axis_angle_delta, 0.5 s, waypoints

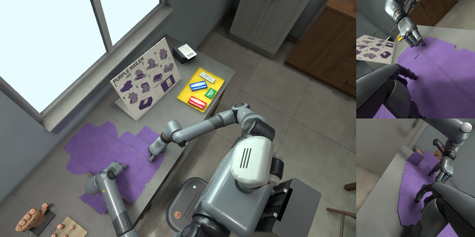R 425 -34 5, 4 10 -99, 31 94 11, 32, tips 17 13 109, 27 79 111, 6 44 75, -13 40 67. L 533 160 15, 11 -3 -99, 0 100 -3, 70, tips 17 14 121, 29 -102 125, 6 -44 75, -13 -40 67. Camera 189 248 1232, 19 -40 -90, -83 -55 6

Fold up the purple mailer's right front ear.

right position: 0.2 0.7 -0.3; rotation: 0.70 0.70 0.13 0.3; gripper: 3.2; thumb: 0.0 0.0 0.1; index: 0.0 0.0 0.0; middle: 0.0 0.0 -0.1; ring: 0.0 0.0 0.0
left position: 0.0 0.3 -1.6; rotation: 0.86 0.48 0.20 0.6; gripper: 5.5; thumb: 0.0 -0.7 0.2; index: -0.1 1.3 0.3; middle: 0.0 0.0 0.0; ring: 0.0 0.0 0.0
